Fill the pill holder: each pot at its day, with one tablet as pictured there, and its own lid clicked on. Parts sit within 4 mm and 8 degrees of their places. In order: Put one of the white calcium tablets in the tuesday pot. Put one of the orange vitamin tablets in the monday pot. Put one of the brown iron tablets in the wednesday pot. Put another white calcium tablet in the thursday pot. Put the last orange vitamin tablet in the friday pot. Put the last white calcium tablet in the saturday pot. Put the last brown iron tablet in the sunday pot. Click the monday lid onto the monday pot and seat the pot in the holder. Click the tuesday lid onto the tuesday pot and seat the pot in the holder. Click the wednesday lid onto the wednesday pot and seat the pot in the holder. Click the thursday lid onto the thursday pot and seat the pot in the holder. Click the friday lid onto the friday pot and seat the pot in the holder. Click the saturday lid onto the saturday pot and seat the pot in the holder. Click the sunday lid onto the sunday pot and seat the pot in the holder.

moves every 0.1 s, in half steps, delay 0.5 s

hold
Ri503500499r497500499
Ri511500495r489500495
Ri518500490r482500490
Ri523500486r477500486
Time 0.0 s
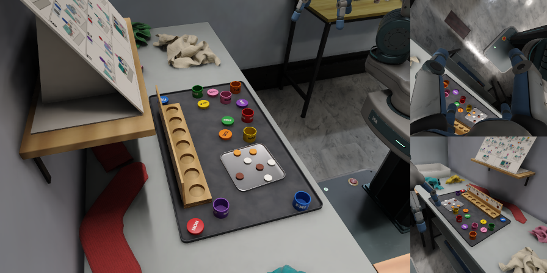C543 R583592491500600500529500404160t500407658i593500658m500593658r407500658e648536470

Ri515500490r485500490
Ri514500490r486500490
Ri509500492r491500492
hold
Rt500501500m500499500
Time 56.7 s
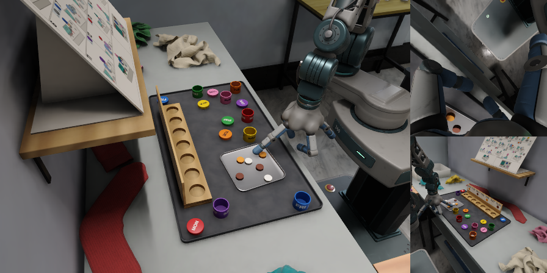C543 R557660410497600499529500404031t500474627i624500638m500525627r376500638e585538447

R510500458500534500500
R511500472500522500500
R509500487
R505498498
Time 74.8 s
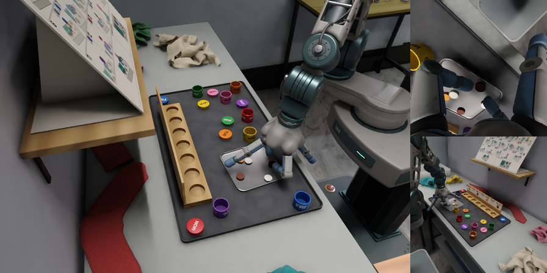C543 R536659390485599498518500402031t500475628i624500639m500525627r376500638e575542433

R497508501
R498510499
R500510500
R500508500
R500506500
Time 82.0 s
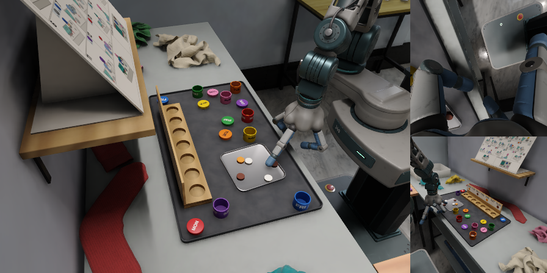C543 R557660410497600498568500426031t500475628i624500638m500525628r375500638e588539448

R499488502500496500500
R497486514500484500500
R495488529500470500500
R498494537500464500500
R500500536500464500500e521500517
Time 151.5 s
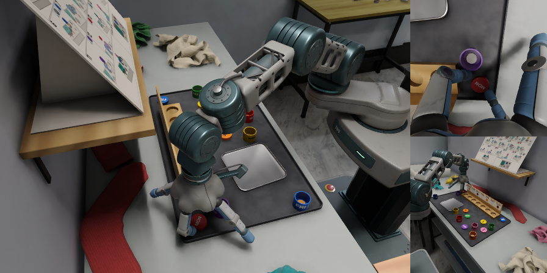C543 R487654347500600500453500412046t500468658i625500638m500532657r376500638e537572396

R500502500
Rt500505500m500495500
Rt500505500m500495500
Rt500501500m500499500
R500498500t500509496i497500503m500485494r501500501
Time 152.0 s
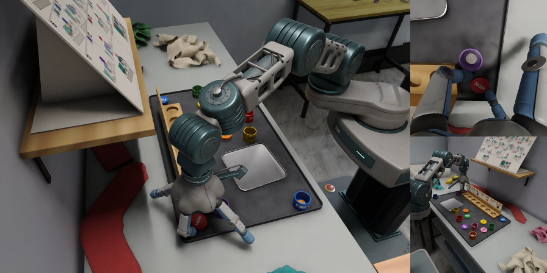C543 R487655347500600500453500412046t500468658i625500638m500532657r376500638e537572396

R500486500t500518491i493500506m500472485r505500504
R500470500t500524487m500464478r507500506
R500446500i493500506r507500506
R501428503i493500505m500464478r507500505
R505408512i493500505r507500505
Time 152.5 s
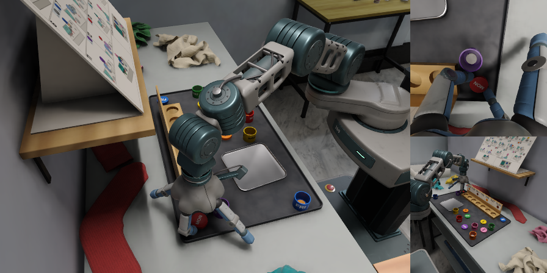C543 R487655347500600500453500412036t500473658i624500638m500528658r376500638e537573396

R510402525i493500505r507500505
R520414550i493500505r507500505e526458546
R528438574i493500505r507500505e533460568
R536466594i494500504r506500504
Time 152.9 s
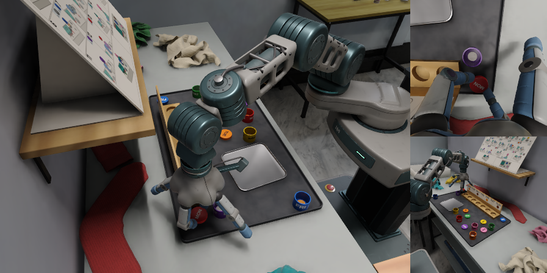C543 R487647347500600500453500412032t500475656i617500644m500526657r383500644e538570396

R540488600i497500502
R541498603i500500499r501500500
R543500604
R543500604i499500500r501500500
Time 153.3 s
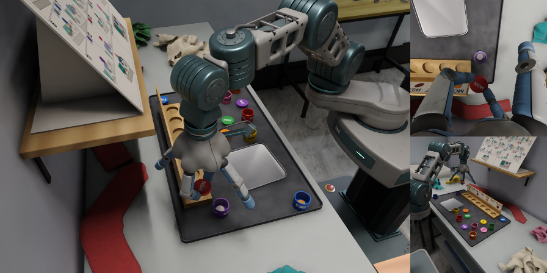C543 R490628354500600500453500412032t500475656i609500650m500526657r391500650e542561402

R541500603i495500503r504500502
R541498603i493500504r505500502
R543498604
R541500603i498500501m500464477r504500502
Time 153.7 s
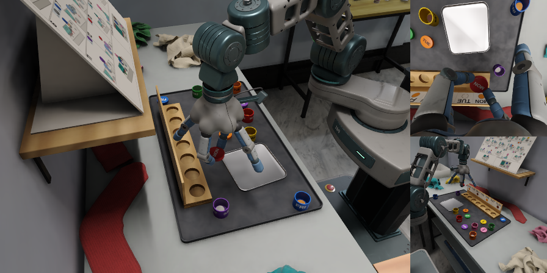C543 R498626375499600500453500412032t500475656i605500653m500526657r396500653e552552420

R541500603
R541500603
R541500603
R541506603
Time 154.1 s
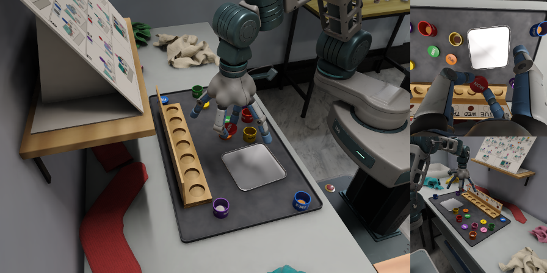C543 R507625397499600500453500412032t500475656i600500655m500526657r399500654e564545436

R539516597
R534542581
R524566561
R512568535
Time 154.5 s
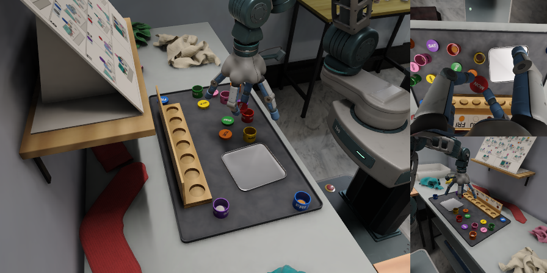C543 R516626419500600500453500412032t500475656i599500656m500526657r402500656e576541450

R505552513e487512503
R501532503e492512498
R502516501
R500506500
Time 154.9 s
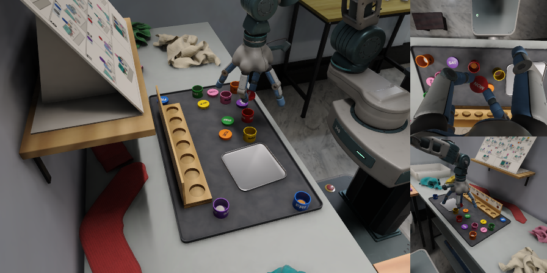C543 R524632438500600500453500412032t500475656i599500655m500526657r402500656e587539459

hold
hold
R499510497
R499520497
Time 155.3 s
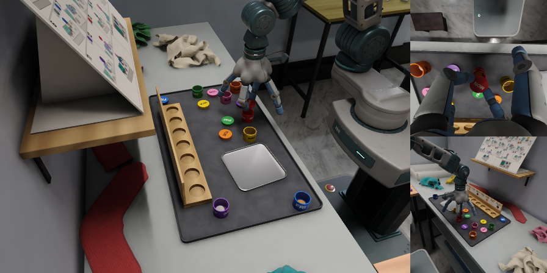C543 R525642442500600500453500412032t500475656i599500655m500526657r402500656e585541459

R501522498
R500518500
R500516500
R500514500
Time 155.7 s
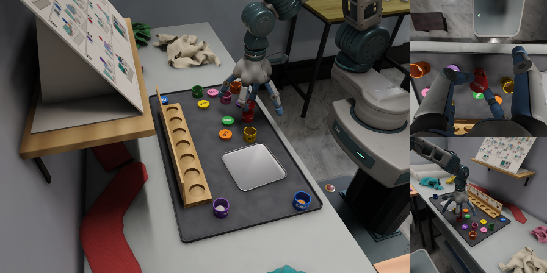C543 R525642442500600500453500412032t500475656i599500655m500526657r402500656e585541459

R500514500
R500514500
R500518500
R500524500
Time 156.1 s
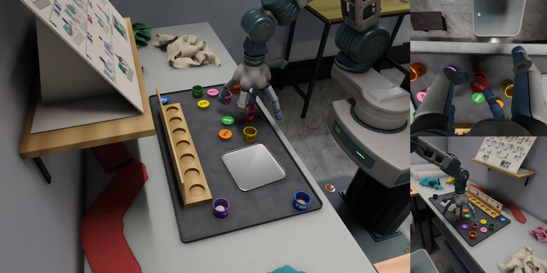C543 R525647441500600500453500412032t500475656i599500655m500526657r402500656e583542458

R500524500i499500500m500465479
R502524501
R502524501
hold
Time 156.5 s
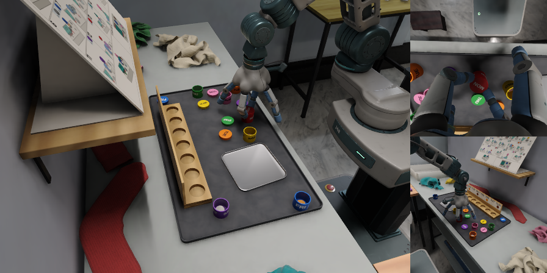C543 R525649441500600500453500412032t500475656i599500655m500525657r402500656e581542458

R502514501
R502502501
R502486501
R500470500
R500462500
R500466500
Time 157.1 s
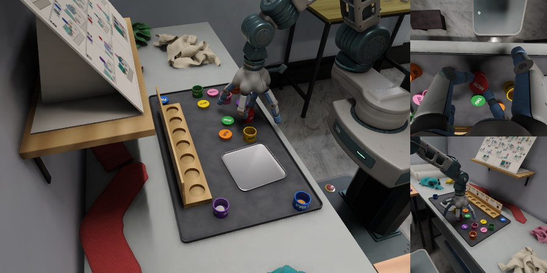C543 R525650441499600500453500412032t500474656i598500656m500525656r402500656e581542458

R500476500
R500486500
hold
R500498500
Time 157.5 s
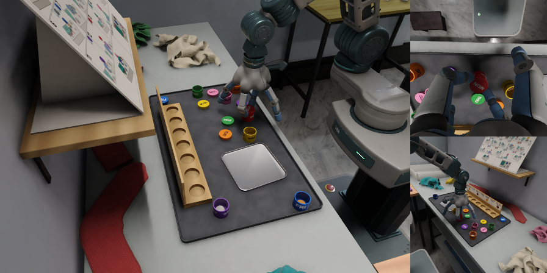C543 R525646441500600500453500412032t500474656i598500656m500526656r402500656e583542458

hold
hold
hold
R498488499
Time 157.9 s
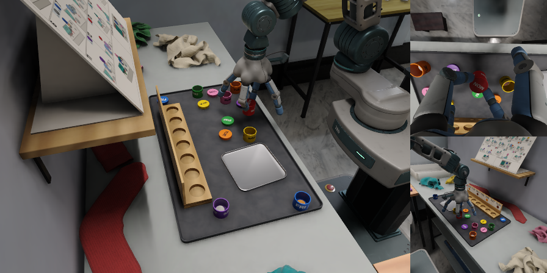C543 R525641441500600500453500412032t500475656i598500656m500526656r402500656e585540459

R499472497
R493454488500496500500
R485442472500492500500
R471446446500490500500
R460458422500488500500
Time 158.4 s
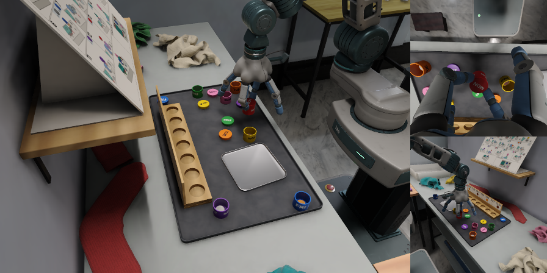C543 R525641441500600500453500412032t500475656i598500656m500526656r402500656e585540459

R451476409500486500500
R448488405500488500500
R449496404500488500500
R448500401500486500500e434526443
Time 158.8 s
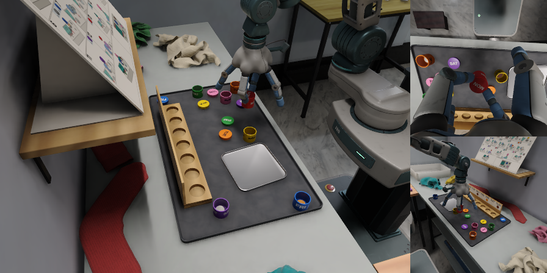C543 R522630437500600500456500410032t500475656i598500656m500526656r402500656e587539459

R448500401500486500500
R449500404497488501500
R449502404497488501500
R449502404499488502500
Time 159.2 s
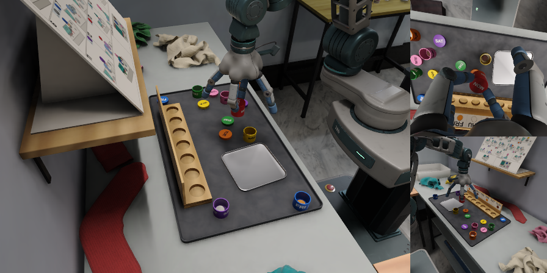C543 R512625418500600500464500407032t500475656i598500656m500526656r402500656e576541451

R449504404499486502500
R449510404499486502500
R453524410499488502500
R457536419499490502500
